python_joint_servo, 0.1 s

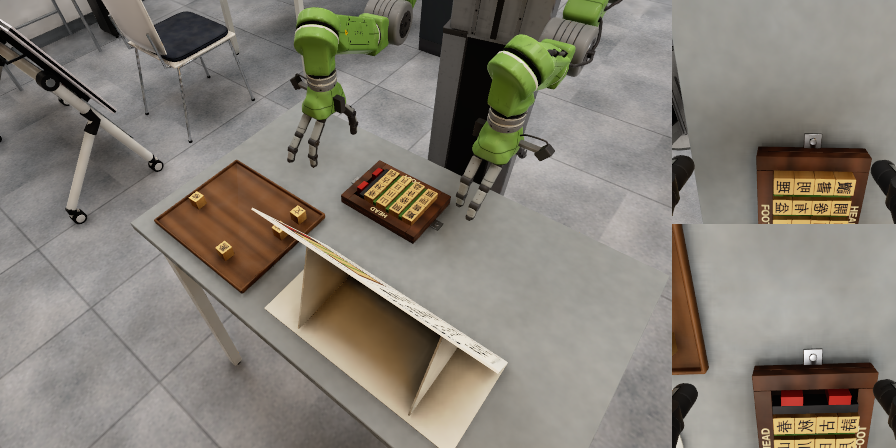R joints -1 -24 69 72 111 159 -59, 447 -193 125, 0 0 -100, -99 16 0, 126, tips 18 -98 131, 18 104 128, -18 67 147, -18 -67 147. L joints -5 -32 79 70 111 158 -73, 428 164 140, 0 0 -100, 99 -16 0, 126, tips 18 99 131, 18 -103 128, -18 -68 147, -18 67 146. Torso joints 772. Base. Camera 1083 268 782, -52 -37 -77, -52 85 -6
right.servo_j([-0.011, -0.418, 1.205, 1.251, 1.932, 2.769, -1.034])
right.gripper.move(0.126)
right.move_thumb(0.018, -0.098, 0.131)
right.move_index(0.018, 0.104, 0.128)
right.move_middle(-0.018, 0.067, 0.147)
right.move_ring(-0.018, -0.067, 0.147)
left.servo_j([-0.096, -0.559, 1.375, 1.223, 1.938, 2.764, -1.270])
left.gripper.move(0.126)
left.move_thumb(0.018, 0.099, 0.131)
left.move_index(0.018, -0.103, 0.128)
left.move_middle(-0.018, -0.068, 0.147)
left.move_ring(-0.018, 0.067, 0.146)
torso.move(0.772)
base.move(0.000, 0.000, 0.000)

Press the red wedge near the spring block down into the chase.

finish()
